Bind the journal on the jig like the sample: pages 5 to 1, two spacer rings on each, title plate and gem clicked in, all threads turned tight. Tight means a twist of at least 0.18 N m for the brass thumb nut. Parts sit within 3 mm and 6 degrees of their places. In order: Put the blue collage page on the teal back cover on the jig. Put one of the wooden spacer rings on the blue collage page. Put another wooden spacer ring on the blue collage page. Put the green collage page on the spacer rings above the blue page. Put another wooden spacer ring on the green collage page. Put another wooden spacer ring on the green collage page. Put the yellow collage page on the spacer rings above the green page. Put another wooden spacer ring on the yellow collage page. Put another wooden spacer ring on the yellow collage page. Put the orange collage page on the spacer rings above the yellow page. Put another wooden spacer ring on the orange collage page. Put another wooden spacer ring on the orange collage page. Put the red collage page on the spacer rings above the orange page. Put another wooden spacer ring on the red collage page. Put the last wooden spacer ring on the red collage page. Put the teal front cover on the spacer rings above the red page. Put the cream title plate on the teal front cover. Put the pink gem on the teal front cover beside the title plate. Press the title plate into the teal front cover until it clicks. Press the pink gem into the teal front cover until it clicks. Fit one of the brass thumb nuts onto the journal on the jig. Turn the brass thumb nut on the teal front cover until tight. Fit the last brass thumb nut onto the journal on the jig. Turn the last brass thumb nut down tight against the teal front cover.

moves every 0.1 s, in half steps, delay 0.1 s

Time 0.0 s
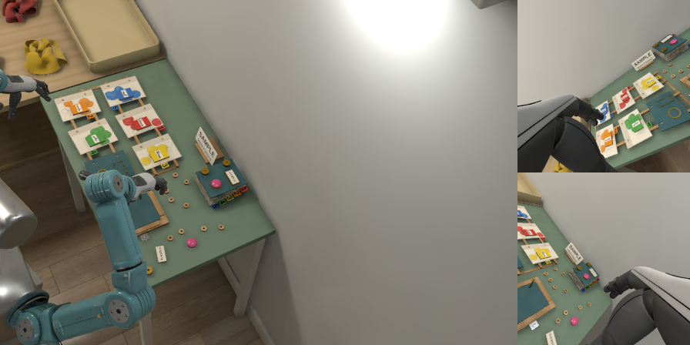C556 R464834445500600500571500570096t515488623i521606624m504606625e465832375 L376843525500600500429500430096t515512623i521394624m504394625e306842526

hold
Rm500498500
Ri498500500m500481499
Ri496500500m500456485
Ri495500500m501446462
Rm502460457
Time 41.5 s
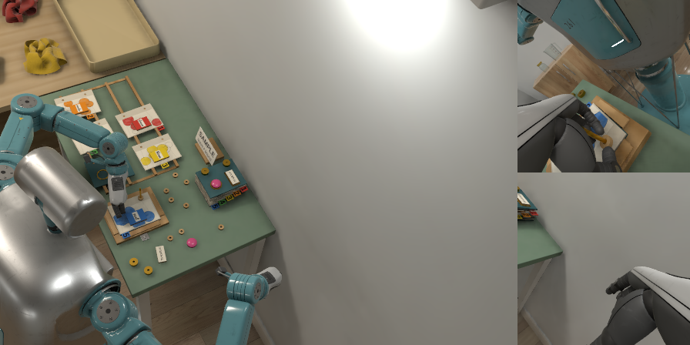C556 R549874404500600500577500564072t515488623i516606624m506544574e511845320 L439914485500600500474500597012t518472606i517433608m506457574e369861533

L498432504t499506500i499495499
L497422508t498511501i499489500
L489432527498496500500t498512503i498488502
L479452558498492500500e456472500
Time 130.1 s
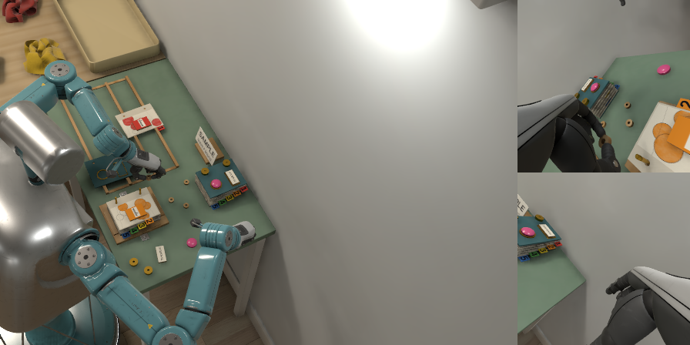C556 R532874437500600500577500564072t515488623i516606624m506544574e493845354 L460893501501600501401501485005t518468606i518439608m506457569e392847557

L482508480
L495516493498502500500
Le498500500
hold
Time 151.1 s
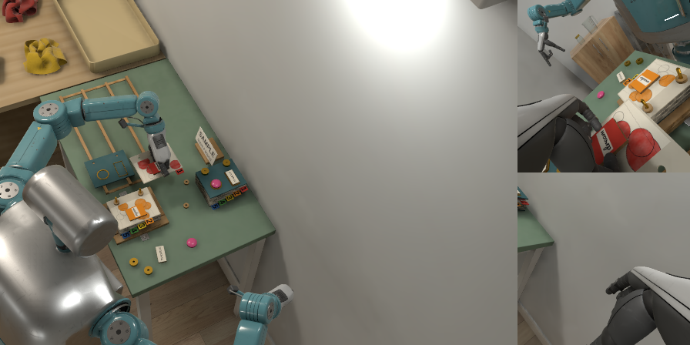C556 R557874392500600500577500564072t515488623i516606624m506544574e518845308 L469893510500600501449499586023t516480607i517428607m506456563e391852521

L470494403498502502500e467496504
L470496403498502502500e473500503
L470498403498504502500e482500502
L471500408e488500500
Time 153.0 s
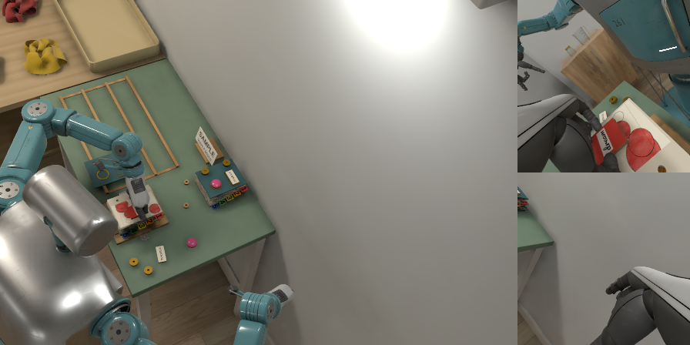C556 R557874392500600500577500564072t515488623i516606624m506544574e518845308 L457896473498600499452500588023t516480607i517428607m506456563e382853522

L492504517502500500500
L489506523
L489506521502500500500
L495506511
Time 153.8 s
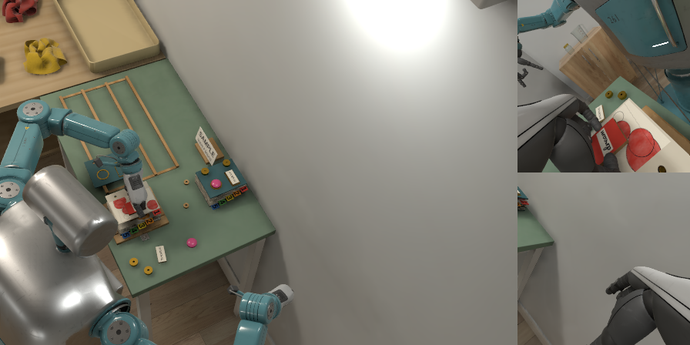C556 R557874392500600500577500564072t515488623i516606624m506544574e518845308 L454898477498600500452499588023t516480607i517428607m506456563e379854522

L500508500
hold
hold
hold
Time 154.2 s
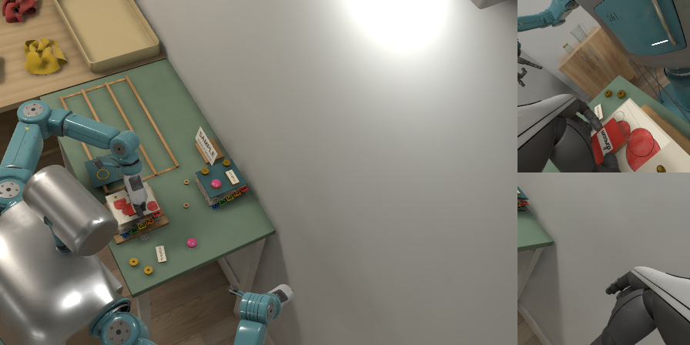C556 R557874392500600500577500564072t515488623i516606624m506544574e518845308 L454899477498600500452499588023t517479607i517427608m506456563e379855521

L500514500
L500528500
L500528500
L500520500t501491497i501509497
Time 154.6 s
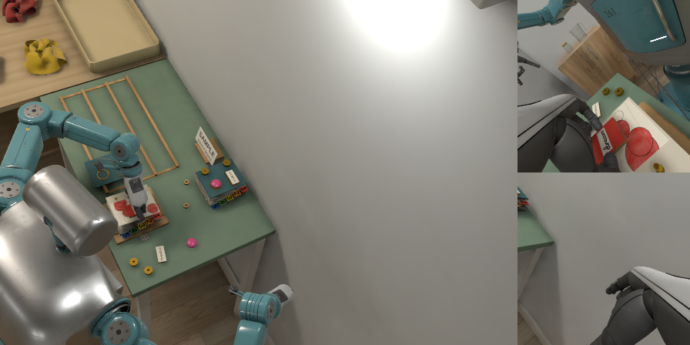C556 R557874392500600500577500564072t515488623i516606624m506544574e518845308 L454903477498600500452499588023t517479607i517427608m506456563e379856521

Lt500497499i500503499
Lt500501500i500499500
L500500500t500501500
Lt499502500i500498500
Lt499503500i500498500
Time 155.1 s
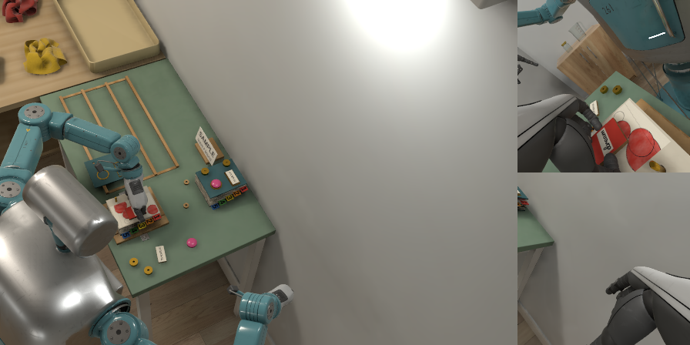C556 R557874392500600500577500564072t515488623i516606624m506544574e518845308 L454905477498600500452499588025t517481607i517426608m506456563e379857521

Lt499504500i500496500
hold
Lt500501500i499497500
Li499498500
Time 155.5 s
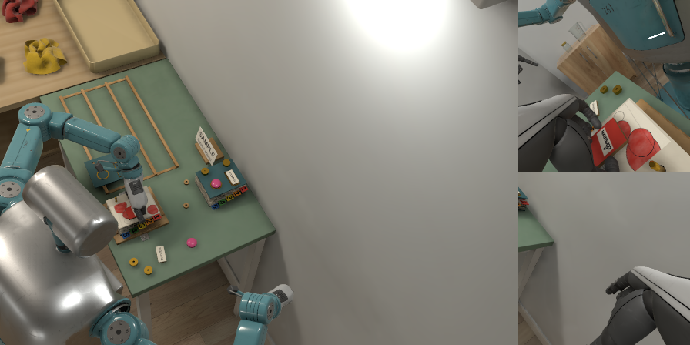C556 R557874392500600500577500564072t515488623i516606624m506544574e518845308 L454905477498600500452499588030t516484607i517422607m506456563e379857521

hold
hold
L504480501t501495499i500505500m500501511
L509462505500494500500t502489499i501511500
L536464517500474500500t500498500i500502500e512476503
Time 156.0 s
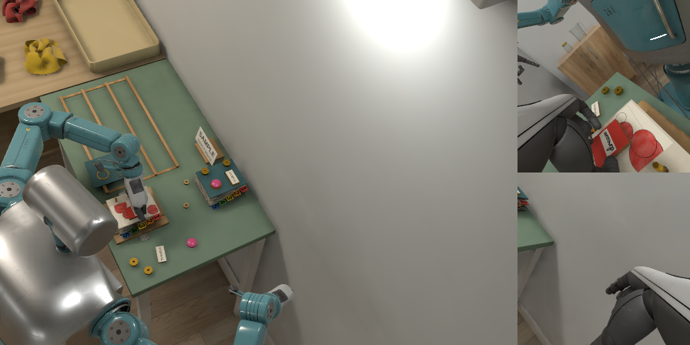C556 R557874392500600500577500564072t515488623i516606624m506544574e518845308 L455902478498600500452499587026t516481606i516424607m506457569e379857521

L565476530500452500500t500496499i500504499m500499500
L585490541500436498500t500501500i500504500m500500501
L595500546500430498500t500499500m500500501
L599508549500428498500t500498501i500503501
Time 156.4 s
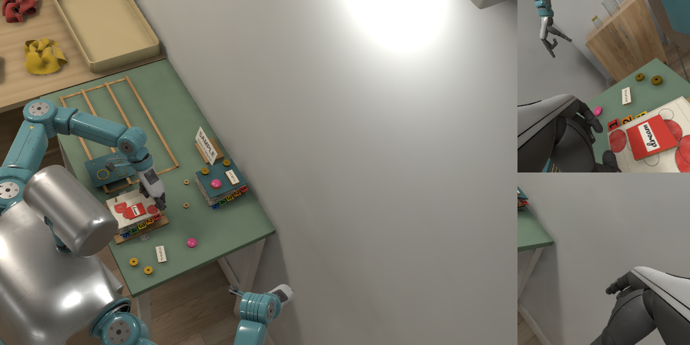C556 R557874392500600500577500564072t515488623i516606624m506544574e518845308 L469898484498600500424499565018t517477606i517431607m506457573e383853522

L599518547502428498500t500496500
L591534542502432496500t500499499i500502499e558500489
L578548536502440496500t501495498i501507497m500500498
L547556524502462496500t500501500i500501500m500500501
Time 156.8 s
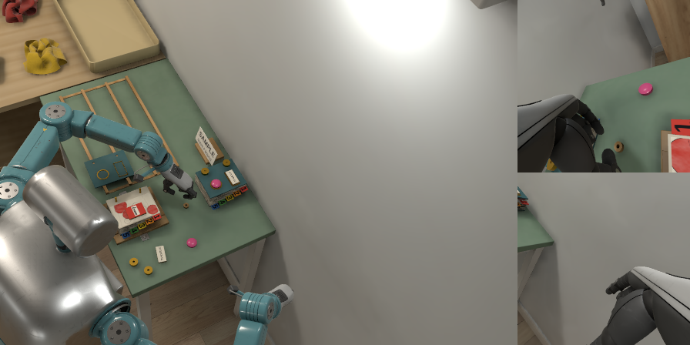C556 R557874392500600500577500564072t515488623i516606624m506544574e518845308 L488903493499600499402499521015t517474606i517433607m506457574e395853520

L519558510t501497499i501503499m500500499
L504540502500496498500t500501501i499497501m500500501
Lt500500501
L500502500500500500500
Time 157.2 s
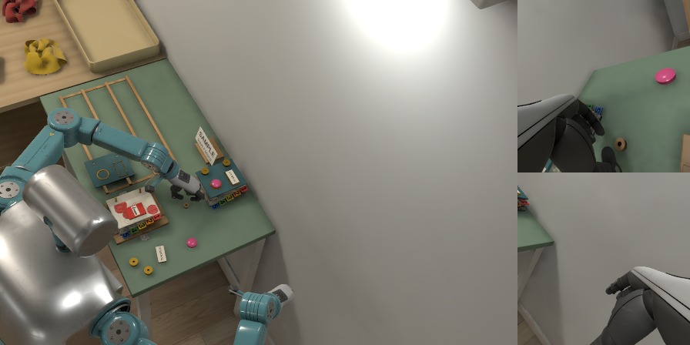C556 R557874392500600500577500564072t515488623i516606624m506544574e518845308 L493912496500600500400500509012t517473606i518435607m506457574e399857518

hold
hold
L499512494
L499522490
L499528490
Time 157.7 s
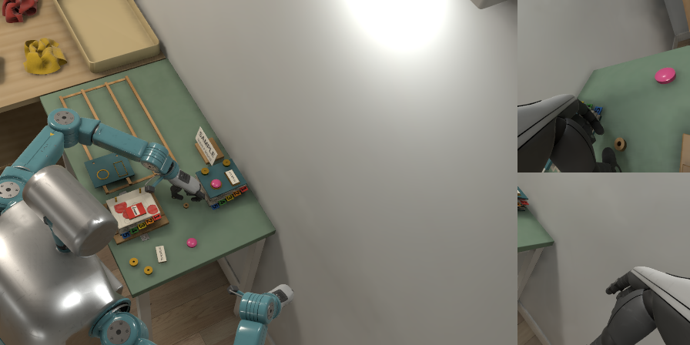C556 R557874392500600500577500564072t515488623i516606624m506544574e518845308 L493913495500600500400500509013t517473606i517433607m506457574e399858518

L499526494
L498524498
L500518500
L500512500
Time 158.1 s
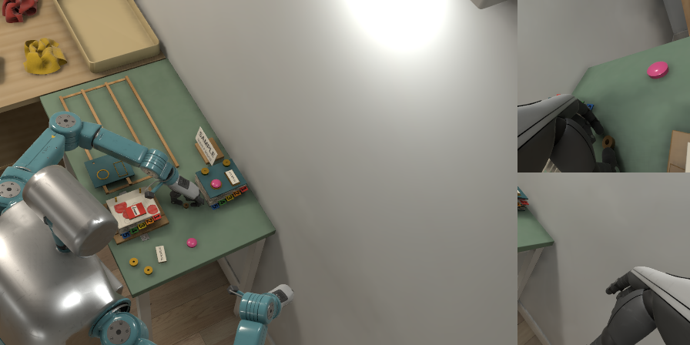C556 R557874392500600500577500564072t515488623i516606624m506544574e518845308 L492918494500600500400500509013t517473606i517433607m506457574e400861518

hold
Li500499501
Lt501497500i500502501
Lt501495500i501504501
hold
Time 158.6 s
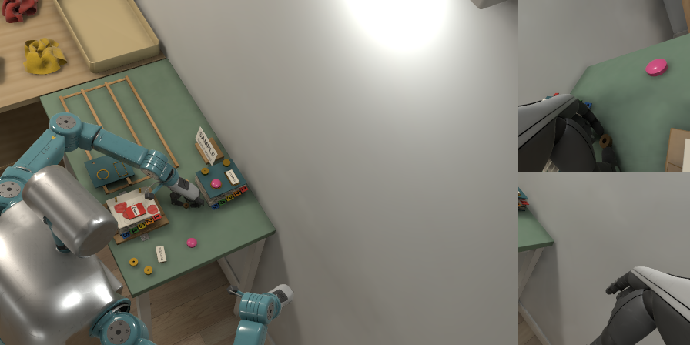C556 R557874392500600500577500564072t515488623i516606624m506544574e518845308 L493919494500600500400500509011t517472606i517434607m506457574e400861517

Li500505500
Lt500498500i500505500
Lt500501500i500502500
Lt500501499m500500499
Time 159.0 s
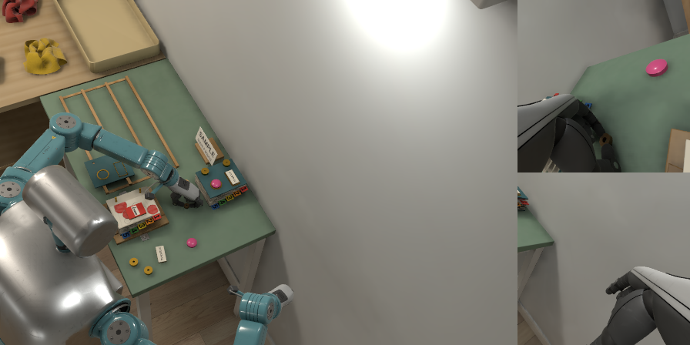C556 R557874392500600500577500564072t515488623i516606624m506544574e518845308 L493919494501600500400501509006t518468606i518439608m506457574e400861517

Lm500500497
Lt500498500i500502500
L498502500t500498500m500500497
L498500500
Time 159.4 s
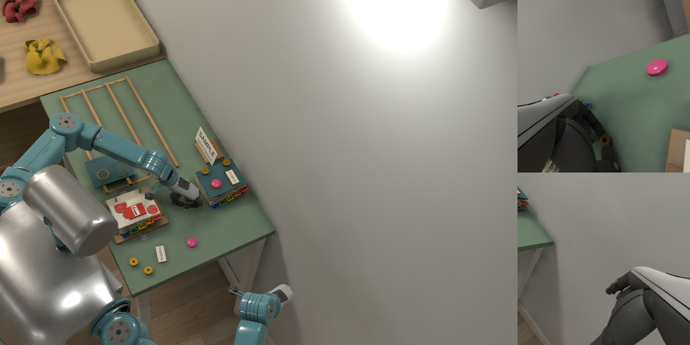C556 R557874392500600500577500564072t515488623i516606624m506544574e518845308 L493919494501600500400501509006t518469606i518439607m506457571e400861517

Lm500500498
Lt500498499
Li500502499
hold
L500500500
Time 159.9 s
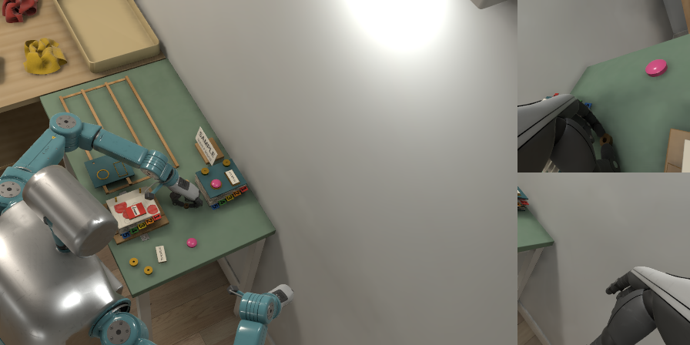C556 R557874392500600500577500564072t515488623i516606624m506544574e518845308 L492919494500600500400500509005t518468606i518439608m506457569e400861517

L500494500
L500486500
L494470501
L480456501500498500500
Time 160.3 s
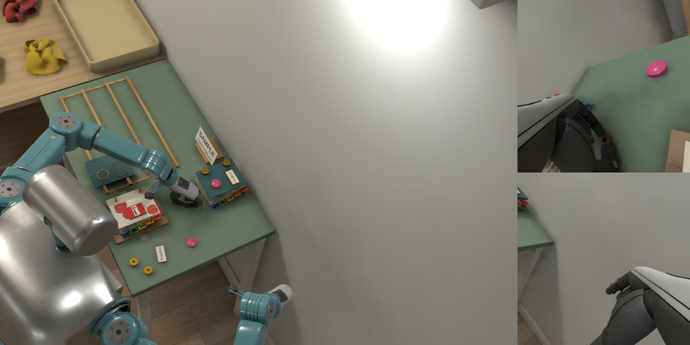C556 R557874392500600500577500564072t515488623i516606624m506544574e518845308 L492918494500600500400500509005t518468606i518439608m506457569e399861518

L459444503500494500500e462466515
L439438504500490500500e443460517
L425438505500490500500
L417440504500490500500
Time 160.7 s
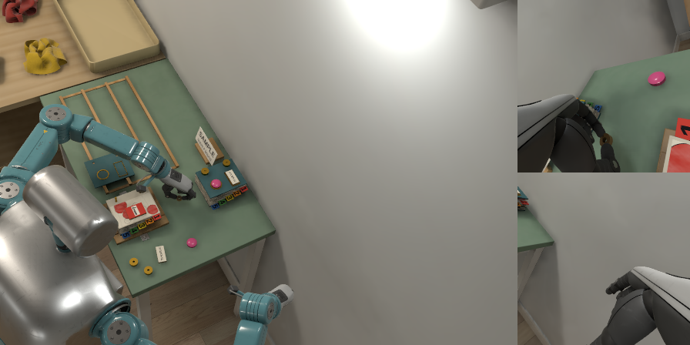C556 R557874392500600500577500564072t515488623i516606624m506544574e518845308 L485907494500600500400500505005t518468606i518439608m506457569e392854520

L415444503500488502500
L413448503500488502500
L419458504500490502500
L427472505500490502500
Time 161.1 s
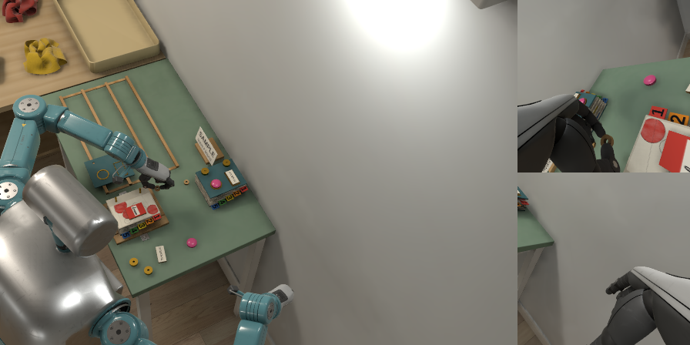C556 R557874392500600501577500564072t515488623i516606624m506544574e518845308 L467895495501600501400501497004t518468606i518440607m506457569e375849522

L449490504
L474508501498496502500
L492514499
L498510500500500500500
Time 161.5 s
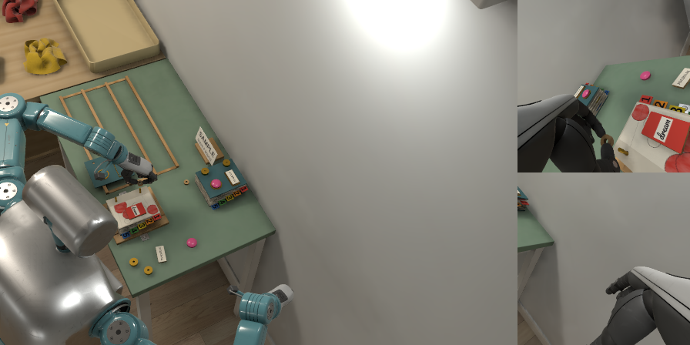C556 R557874392500600501577500564072t515488623i516606624m506544574e518845308 L456892496500600500400500492004t518468606i518440607m506457569e363847520

hold
L500500500
hold
L502502500
L502508502
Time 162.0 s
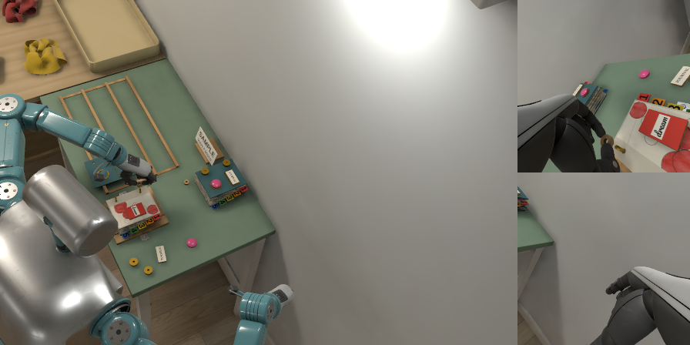C556 R557874392500600500577500564072t515488623i516606624m506544574e518845308 L455893496500600500400500492004t518468606i518440607m506457569e363848520

L502516502
L502520502
L502522502
L502518502
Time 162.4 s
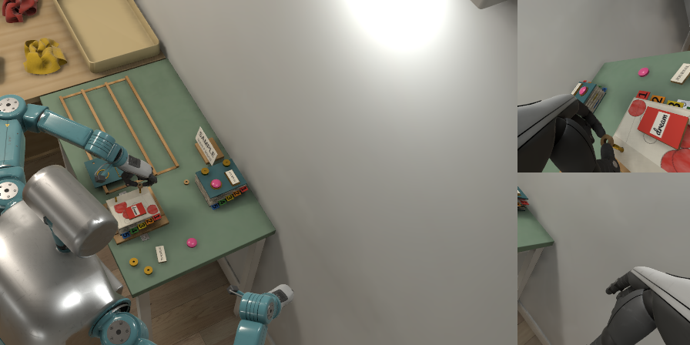C556 R557874392500600500577500564072t515488623i516606624m506544574e518845308 L456896496500600500400500492004t518468606i518440607m506457569e363849520

L502512500
L500510500
L500512500
hold
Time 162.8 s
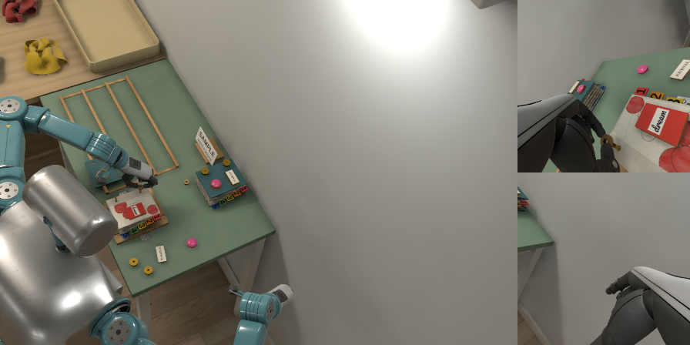C556 R557874392500600500577500564072t515488623i516606624m506544574e518845308 L456899496500600500400500492004t518467605i518439608m506457569e363850520

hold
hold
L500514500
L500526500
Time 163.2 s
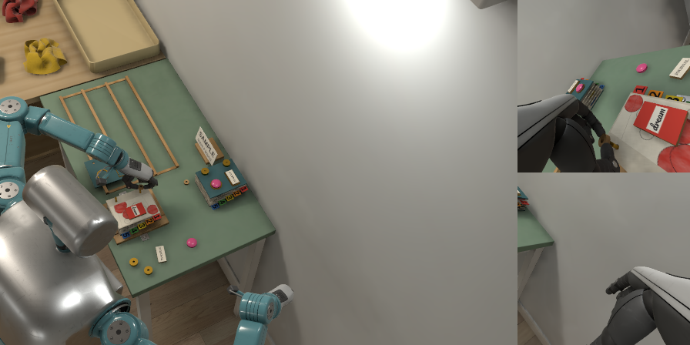C556 R557874392500600500577500564072t515488623i516606624m506544574e518845308 L456900496500600500400500492004t518467606i518439608m506457569e363851520

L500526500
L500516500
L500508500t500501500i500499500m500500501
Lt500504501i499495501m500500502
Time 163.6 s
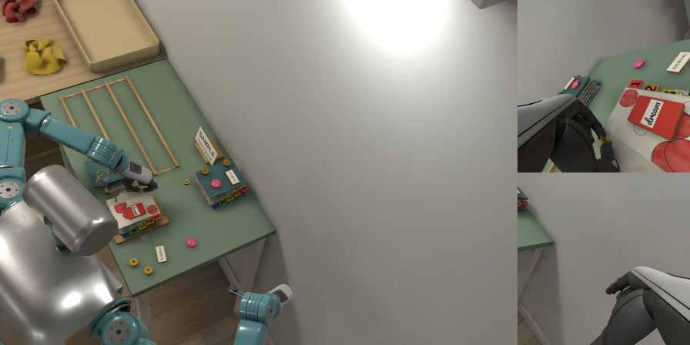C556 R557874392500600500577500564072t515488623i516606624m506544574e518845308 L456904496500600500400500492003t518467605i518441607m506457569e363853520

Lt500506501i499493501m500499504
hold
Li500496500m500500502
Li500497500m500500502
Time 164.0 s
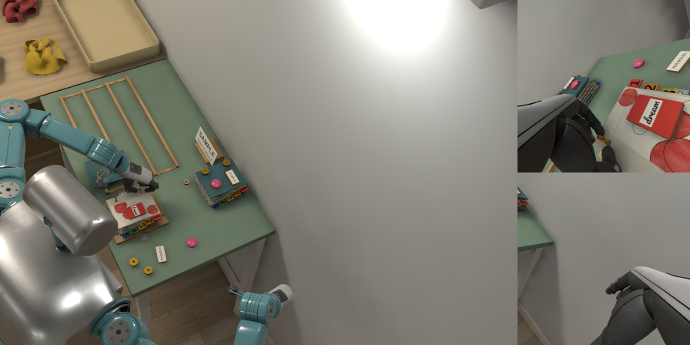C556 R557874392500600500577500564072t515488623i516606624m506544574e518845308 L456905496500600500400500492012t517472606i517435608m506456572e363853520

hold
Li499500500
hold
Li500501500
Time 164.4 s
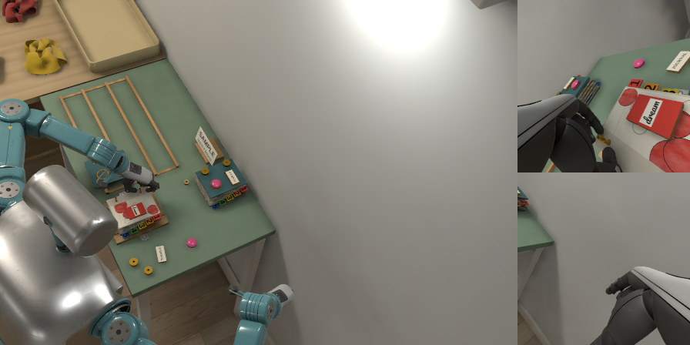C556 R557874392500600500577500564072t515488623i516606624m506544574e518845308 L456905496500600500400500492014t518473606i517433608m506456574e363853520

hold
hold
hold
L500492500e500488502
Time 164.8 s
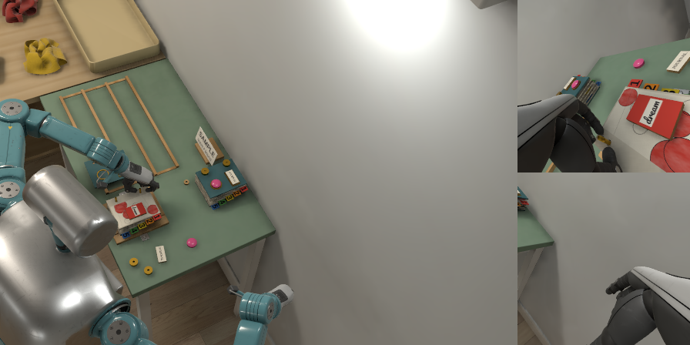C556 R557874392500600500577500564072t515488623i516606624m506544574e518845308 L456905496500600500400500492013t518473606i517433607m506456574e363853520

L500480500
L500468500
L498464502500502500500
L490474519500510500500
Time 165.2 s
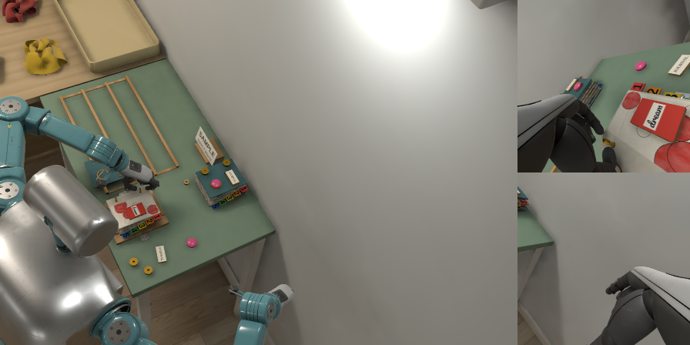C556 R557874392500600500577500564072t515488623i516606624m506544574e518845308 L456901496500600500400500492013t518473606i517433607m506456574e363850520

L481490542500522502500
L470508565500534500500
L464522578500540500500
L467532570500536500500
